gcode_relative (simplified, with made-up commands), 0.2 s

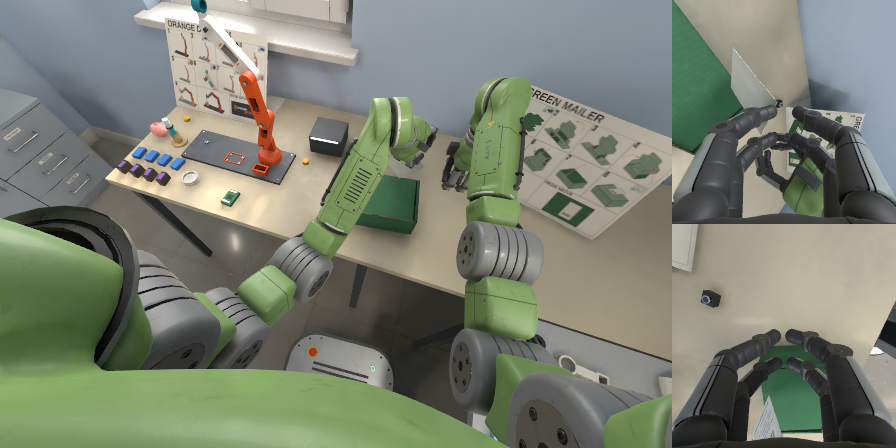R 617 -190 151, 0 0 -100, -100 -4 0, 4, tips 18 -11 147, 18 10 146, -18 10 146, -18 -10 147. L 633 -71 243, 62 -34 -71, 62 -35 70, 16, tips 18 16 147, 18 -16 146, -18 -16 146, -18 16 146. Base. Camera 99 15 726, 48 12 -87, 24 -97 0

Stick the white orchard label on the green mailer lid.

T1 G91 G1 X0.0 Y0.0 Z0.0 A0.0 B0.0 C0.0 S4.3
T2 G91 G1 X-0.3 Y0.0 Z0.3 A0.0 B0.0 C0.0 S16.0
